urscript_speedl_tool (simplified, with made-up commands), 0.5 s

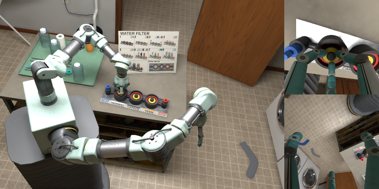R 325 1000 614, 0 100 0, -39 0 92, 142, tips 0 -82 147, 71 41 147, -71 41 147. L -18 1258 1039, -1 100 0, 84 1 55, 29, tips 0 21 146, 21 -11 147, -20 -11 147. Base. Camera 1321, 7 78 63, 100 -9 0

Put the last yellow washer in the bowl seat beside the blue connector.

right: speedl(in_tool([0.000, 0.000, 0.000, 0.00, 0.00, 0.00]), a=5)
right: rq_move(0)
right: set_thumb([0.000, 0.000, 0.000])
right: set_index([0.000, 0.000, 0.000])
right: set_middle([0.000, 0.000, 0.000])
left: speedl(in_tool([-0.001, 0.001, 0.008, 0.00, 0.00, 0.00]), a=5)
left: rq_move(229)
left: set_thumb([0.000, 0.008, 0.002])
left: set_index([0.010, -0.004, 0.004])
left: set_middle([-0.010, -0.004, 0.004])
set_base([0.000, 0.000, 0.000])
